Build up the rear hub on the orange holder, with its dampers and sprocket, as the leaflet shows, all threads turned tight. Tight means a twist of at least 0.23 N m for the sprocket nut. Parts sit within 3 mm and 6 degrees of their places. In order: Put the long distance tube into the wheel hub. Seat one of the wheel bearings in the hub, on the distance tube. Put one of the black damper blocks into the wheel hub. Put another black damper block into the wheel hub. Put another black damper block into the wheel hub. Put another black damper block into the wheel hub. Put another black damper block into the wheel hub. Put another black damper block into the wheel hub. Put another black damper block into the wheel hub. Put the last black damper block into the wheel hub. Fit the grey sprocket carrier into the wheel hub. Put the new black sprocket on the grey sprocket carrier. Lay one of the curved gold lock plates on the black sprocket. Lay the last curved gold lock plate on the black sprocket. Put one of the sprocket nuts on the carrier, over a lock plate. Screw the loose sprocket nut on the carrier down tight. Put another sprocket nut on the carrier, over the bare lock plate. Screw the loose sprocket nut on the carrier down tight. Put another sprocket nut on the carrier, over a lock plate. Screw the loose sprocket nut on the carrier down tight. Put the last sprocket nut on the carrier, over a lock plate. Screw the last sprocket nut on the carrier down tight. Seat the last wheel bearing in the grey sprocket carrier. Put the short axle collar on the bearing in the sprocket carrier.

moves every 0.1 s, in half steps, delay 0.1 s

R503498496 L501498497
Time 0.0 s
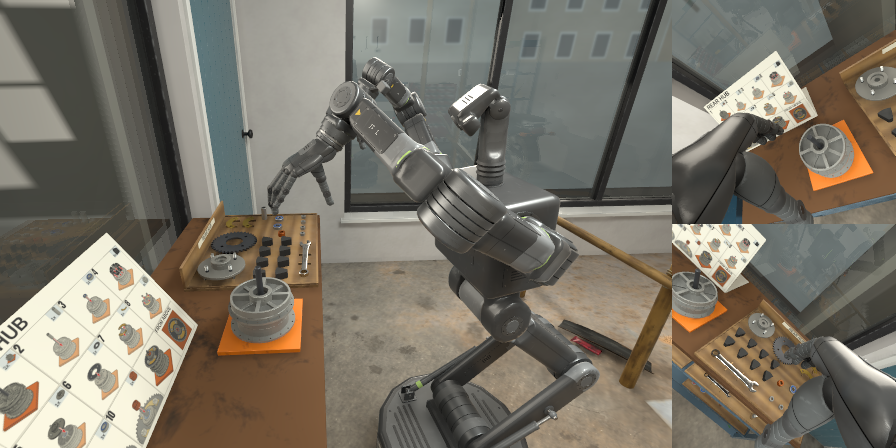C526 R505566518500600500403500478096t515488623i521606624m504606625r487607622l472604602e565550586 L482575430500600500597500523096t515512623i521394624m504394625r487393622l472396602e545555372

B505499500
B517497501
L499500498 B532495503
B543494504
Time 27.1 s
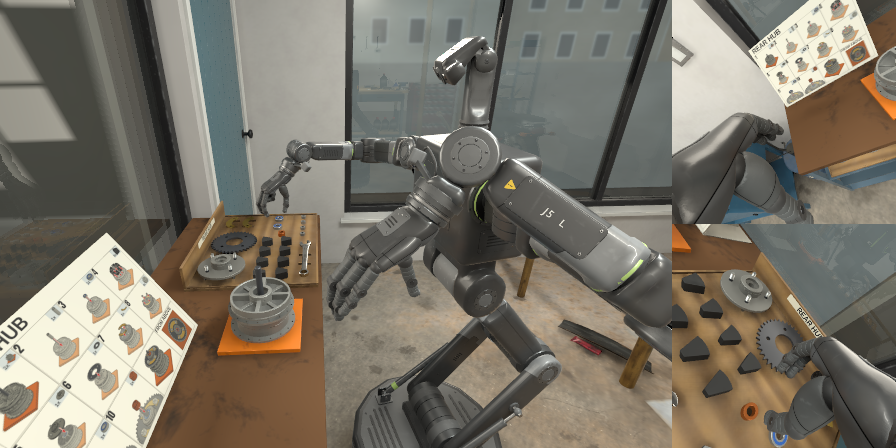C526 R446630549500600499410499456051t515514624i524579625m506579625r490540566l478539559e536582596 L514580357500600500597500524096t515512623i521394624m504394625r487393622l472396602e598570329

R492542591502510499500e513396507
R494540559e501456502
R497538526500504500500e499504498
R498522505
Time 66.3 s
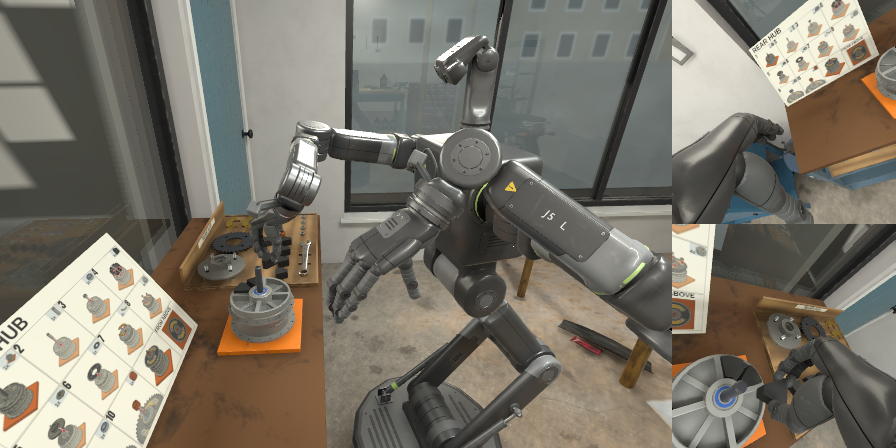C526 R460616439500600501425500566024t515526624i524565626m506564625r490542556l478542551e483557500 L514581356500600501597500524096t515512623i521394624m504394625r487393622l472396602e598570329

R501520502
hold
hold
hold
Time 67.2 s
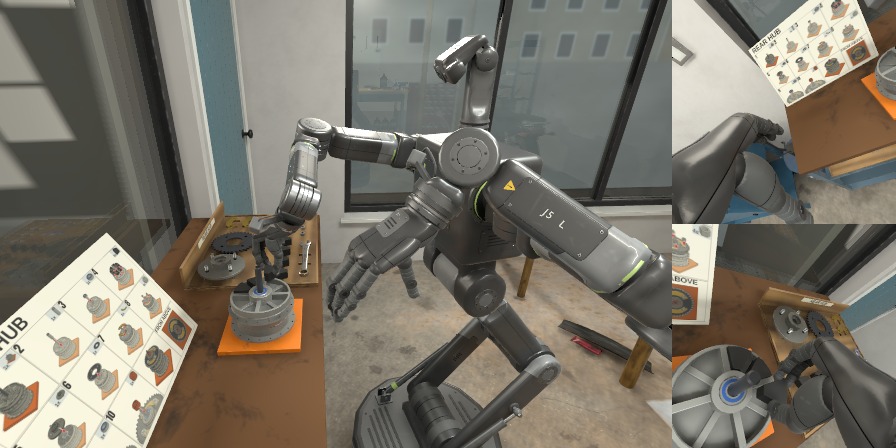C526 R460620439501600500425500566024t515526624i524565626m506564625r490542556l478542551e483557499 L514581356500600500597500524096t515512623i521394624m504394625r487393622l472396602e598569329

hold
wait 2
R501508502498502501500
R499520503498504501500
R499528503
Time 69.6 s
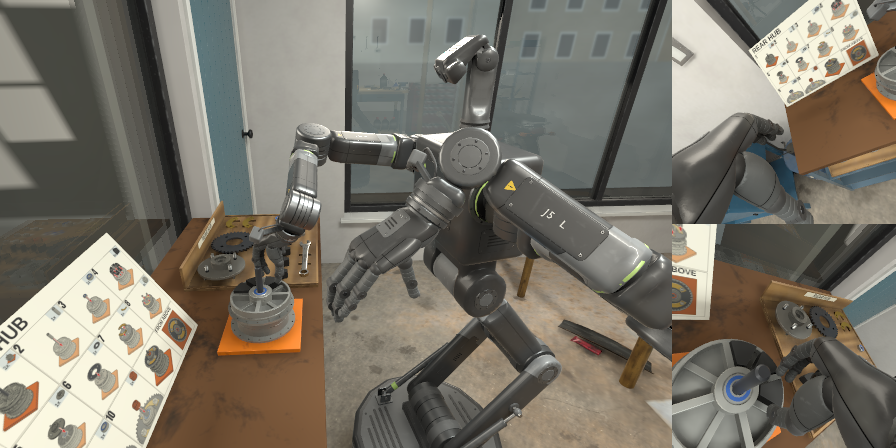C526 R459626439500600500426500567037t515521624i523573625m506573625r490540564l478540556e483560499 L514581356500600500597500524096t515512623i521394624m504394625r487393622l472396602e598569329

Rr500500502l501500502
hold
Rr500500501l500500502
R499496503t500497500i501506501m500503500
R499484503t500496500i501508501m500504500
R499466503l501499501
R498436505i500500499
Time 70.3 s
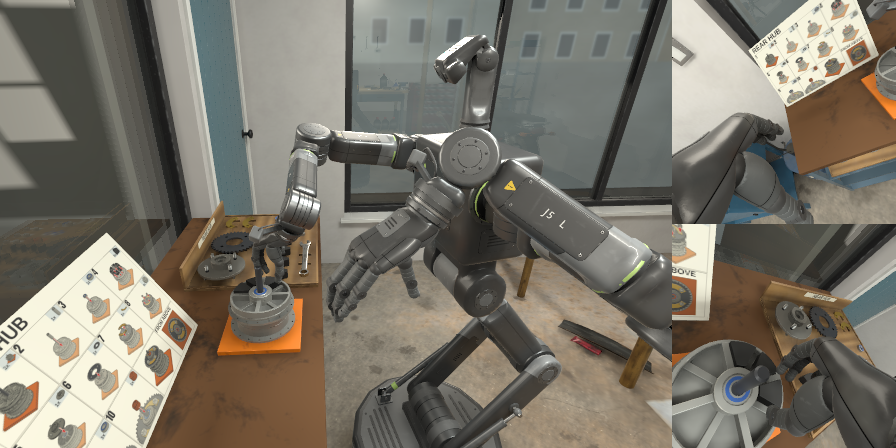C526 R459624439500600500426500568044t514518624i524579626m506576626r490540566l478540559e483559500 L514581356500600500597500524096t515512623i521394624m504394625r487393622l472396602e598570329

R496414511i500497500e512438505
R481416530500502500500i500497500e513428522
R467442555500504500500e507446541
R459476588500508500500
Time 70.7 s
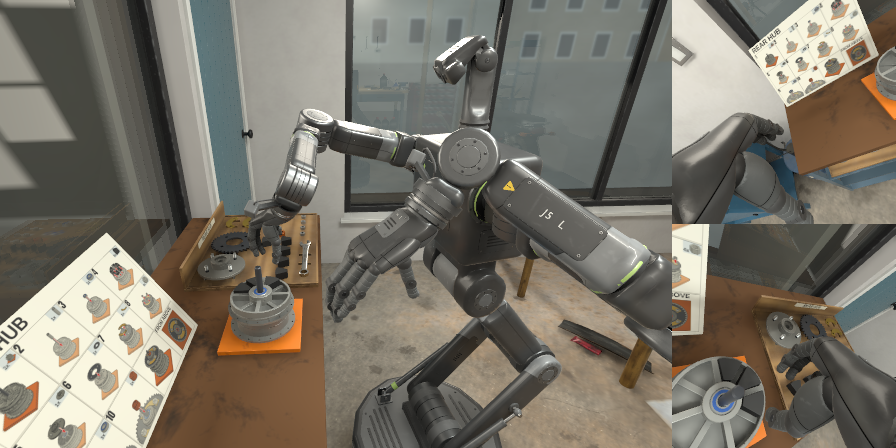C526 R457609443500600500427500568045t515517624i524577626m506576626r490540566l479539560e485547505 L514581356500600501597500524096t515512623i521394624m504394625r487393622l472396602e598570329

R459506610500512500500e495486583
R468528623500516500500e499488588
R475534624500516500500e502496589
R483536623502516499500e503510590
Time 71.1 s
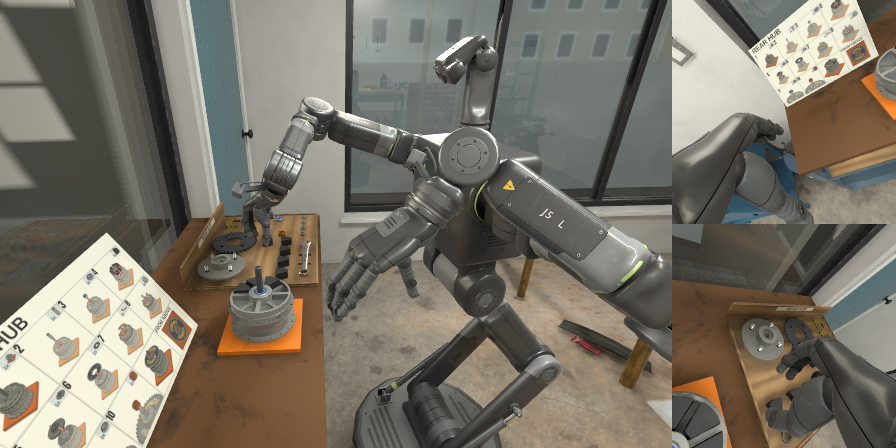C526 R449611464500600499433500574045t515517624i524577626m506576626r490540566l479539560e484545523 L513581356500600500597500524096t515512623i521394624m504394625r487393622l472396602e598570329

R483534623502516499500e506518591
R483534623501518502500e511518589
R481536623501518502500e516518586
R483536623500516500500e522516583
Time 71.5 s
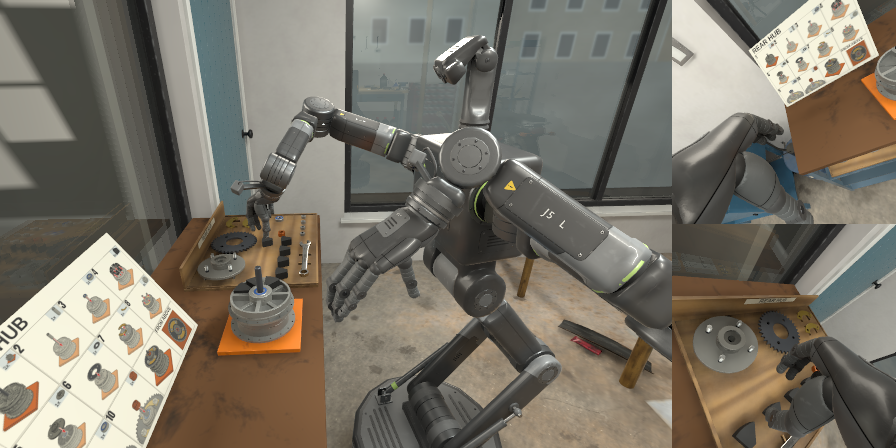C526 R445618489500600500442500582045t515517624i524577626m506576626r490540566l479539560e486549541 L514581356500600501597500524096t515512623i521394624m504394625r487393622l472396602e599570329

R481536623500516500500e523528582
R481534623500516500500e527532580
R483540623502516499500
R484542611502514499500
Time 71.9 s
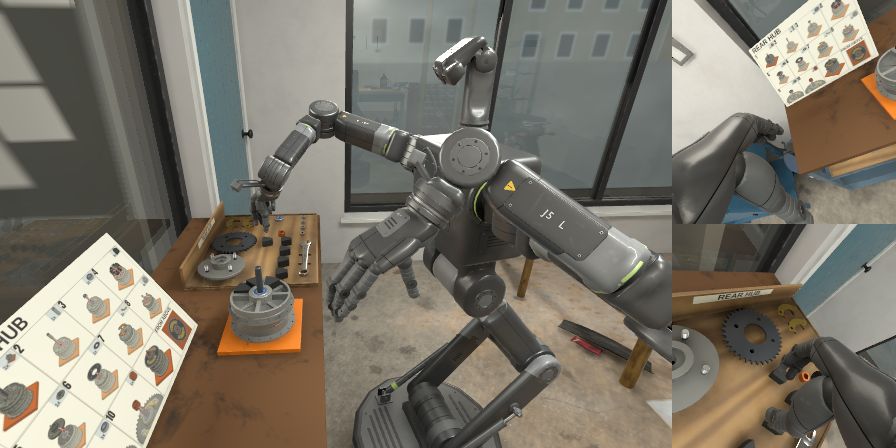C526 R441626513500600500451500587045t515517624i524577626m506576626r490540566l479539560e491554558 L514581356500600501597500524096t515512623i521394624m504394625r487393622l472396602e598570329

R487548594501510502500
R491546558501506502500
R496536524
R499520503
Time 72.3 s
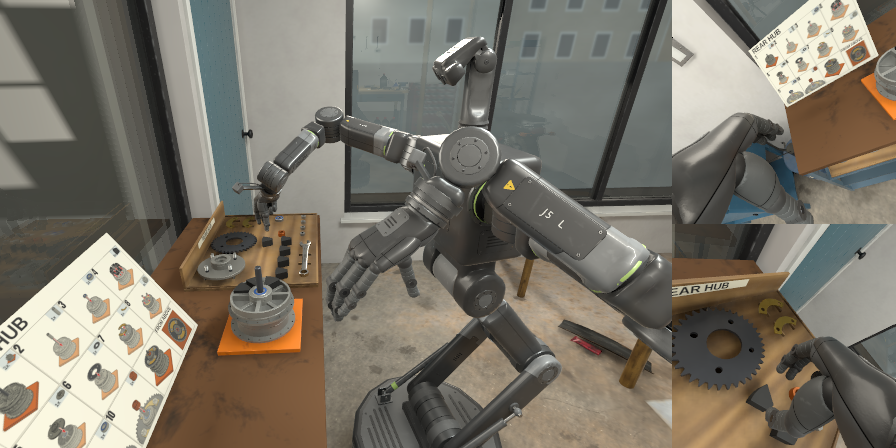C526 R439635529500600500457500590045t515517624i524577626m506576626r490540566l479539560e494560564 L514580357500600500597500524096t515512623i521394624m504394625r487393622l472396602e598570329

hold
hold
hold
hold
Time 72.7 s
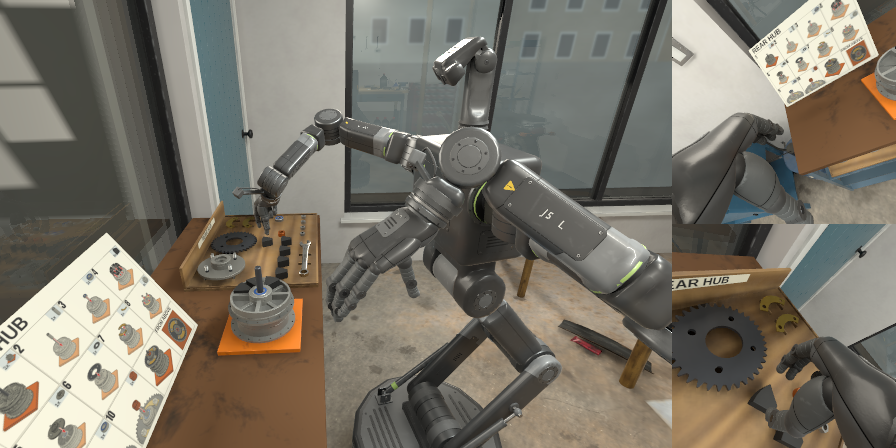C526 R438637529500600501457499590045t515517624i524577626m506576626r490540566l479539560e494560564 L514581356500600500597500524096t515512623i521394624m504394625r487393622l472396602e598570329

hold
hold
hold
R502500499
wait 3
R500506500499500498500
R502518499
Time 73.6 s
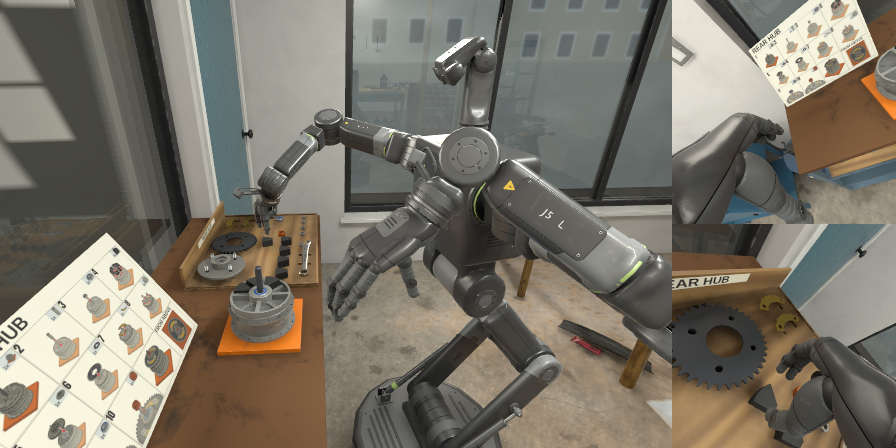C526 R439637528500600501457499590045t515517624i524577626m506576626r490540566l479539560e494561564 L514581356500600500597500524096t515512623i521394624m504394625r487393622l472396602e598570329

R503534501497500499500e496508496
R501544502
R499538503
R501528502
